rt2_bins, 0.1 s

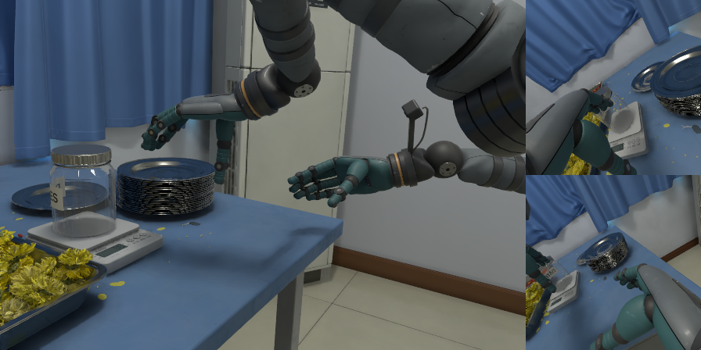R 436 211 99, -19 89 -42, 98 21 0, 96, tips 15 -12 123, 21 106 124, 4 107 125, -13 106 122, -28 105 102. L 451 424 154, 20 32 -93, -49 -79 -38, 96, tips 15 12 123, 21 -104 125, 4 -106 125, -12 -107 121, -28 -105 102. Camera -251 512 316, 93 -28 -25, -28 -96 5

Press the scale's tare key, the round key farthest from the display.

1 128 128 128 128 128 128 0 128 128 128 128 128 128 128 128 128 128 128 128 128 128 128 128 128 128 128 128 128 0 128 128 128 128 128 128 128 128 128 128 128 128 128 128 128
